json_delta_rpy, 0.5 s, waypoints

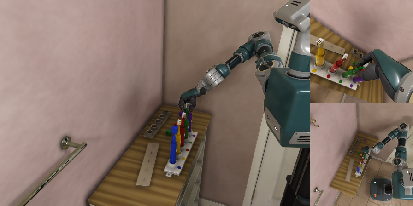R 356 -363 1058, 2 -2 -100, 92 -38 3, 5, tips 15 36 124, 24 54 126, 7 57 125, -10 43 56, -22 42 51. Base. Camera 489 792 1703, 2 -89 -46, -100 -3 1

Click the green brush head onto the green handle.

{"arm": {"position": {"x": -1.2, "y": -0.3, "z": -20.3}, "rotation": {"roll": 0.2, "pitch": 0.2, "yaw": 0.0}, "grip": 0.00, "thumb": {"thumb_x": 3.6, "thumb_y": 19.1, "thumb_z": -7.0}, "index": {"index_x": -2.7, "index_y": -9.4, "index_z": -4.1}, "middle": {"middle_x": -0.8, "middle_y": -9.3, "middle_z": -4.4}, "ring": {"ring_x": -0.1, "ring_y": -0.6, "ring_z": 0.2}, "little": {"little_x": 0.6, "little_y": -0.7, "little_z": 0.1}}, "base": {"forward": 0.0, "left": -0.1, "turn_left": 0.0}}
